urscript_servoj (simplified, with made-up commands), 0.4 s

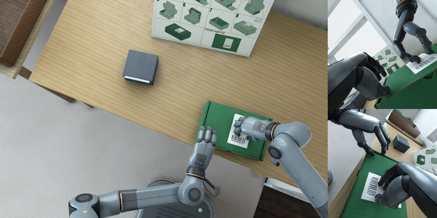R joints 44 50 -56 99 83 -59 -28, 537 -94 854, -11 -6 -99, 24 97 -8, 19, tips 17 29 123, 25 65 125, 6 63 124, -14 65 121. L joints 11 32 -68 101 -65 -67 103, 494 32 862, 71 1 -71, -71 -3 -71, 24, tips 17 -27 124, 25 -67 125, 6 -67 124, -14 -67 121. Torso joints 685. Base. Camera 381 167 1888, 15 5 -99, 30 -95 0
right: servoj([0.7663, 0.8647, -0.9734, 1.7210, 1.4542, -1.0287, -0.4925])
right: rq_move(204)
right: set_thumb([0.017, 0.029, 0.123])
right: set_index([0.025, 0.065, 0.125])
right: set_middle([0.006, 0.063, 0.124])
right: set_ring([-0.014, 0.065, 0.121])
left: servoj([0.1906, 0.5531, -1.1808, 1.7542, -1.1344, -1.1753, 1.8032])
left: rq_move(192)
left: set_thumb([0.017, -0.027, 0.124])
left: set_index([0.025, -0.067, 0.125])
left: set_middle([0.006, -0.067, 0.124])
left: set_ring([-0.014, -0.067, 0.121])
set_torso([0.685])
set_base([0.000, 0.000, 0.0000])

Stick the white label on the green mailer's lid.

right: servoj([0.8288, 0.7883, -0.9659, 1.5618, 1.4973, -1.0658, -0.5693])
right: rq_move(195)
right: set_index([0.025, 0.066, 0.124])
right: set_middle([0.006, 0.071, 0.127])
right: set_ring([-0.015, 0.065, 0.121])
left: servoj([0.1922, 0.5515, -1.1811, 1.7471, -1.1324, -1.1727, 1.8054])
left: rq_move(173)
left: set_thumb([0.016, -0.020, 0.125])
left: set_ring([-0.015, -0.068, 0.121])
set_base([0.000, 0.000, 0.0004])
